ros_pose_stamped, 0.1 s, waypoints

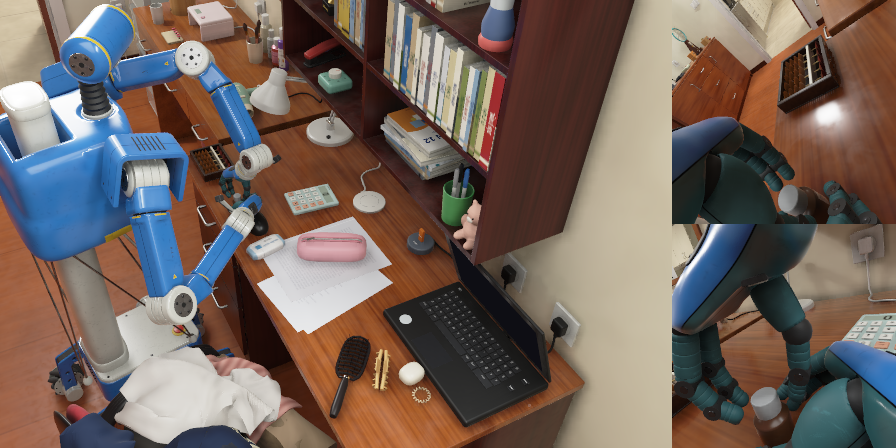R 381 -82 26, -4 85 -53, 100 6 3, 49, tips 16 15 124, 21 80 125, 4 79 125. L 383 -77 55, 0 0 -100, 31 -95 0, 38, tips 17 -21 124, 21 -74 125, 4 -74 125. Camera -346 -1575 1399, 44 60 -66, 81 -59 1
right_pose: {position: {x: 0.3808, y: -0.0821, z: 0.0261}, orientation: {x: -0.596, y: -0.641, z: -0.340, w: 0.344}}
right_gripper: {position: 0.0491}
right_thumb: {thumb_x: 0.0157, thumb_y: 0.0152, thumb_z: 0.1241}
right_index: {index_x: 0.0205, index_y: 0.0798, index_z: 0.1248}
right_middle: {middle_x: 0.0041, middle_y: 0.0787, middle_z: 0.1246}
left_pose: {position: {x: 0.3828, y: -0.0772, z: 0.0549}, orientation: {x: -0.988, y: -0.156, z: 0.001, w: 0.001}}
left_gripper: {position: 0.0381}
left_thumb: {thumb_x: 0.0174, thumb_y: -0.0205, thumb_z: 0.1240}
left_index: {index_x: 0.0210, index_y: -0.0738, index_z: 0.1251}
left_middle: {middle_x: 0.0035, middle_y: -0.0735, middle_z: 0.1251}

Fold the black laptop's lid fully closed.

right_pose: {position: {x: 0.3814, y: -0.0903, z: 0.0317}, orientation: {x: -0.596, y: -0.641, z: -0.340, w: 0.344}}
right_gripper: {position: 0.0494}
right_thumb: {thumb_x: 0.0152, thumb_y: 0.0144, thumb_z: 0.1241}
right_index: {index_x: 0.0213, index_y: 0.0790, index_z: 0.1256}
right_middle: {middle_x: 0.0044, middle_y: 0.0788, middle_z: 0.1254}
left_pose: {position: {x: 0.3820, y: -0.0770, z: 0.0656}, orientation: {x: -0.987, y: -0.159, z: 0.000, w: -0.002}}
left_gripper: {position: 0.0371}
left_thumb: {thumb_x: 0.0159, thumb_y: -0.0210, thumb_z: 0.1240}
left_index: {index_x: 0.0213, index_y: -0.0724, index_z: 0.1255}
left_middle: {middle_x: 0.0045, middle_y: -0.0726, middle_z: 0.1251}
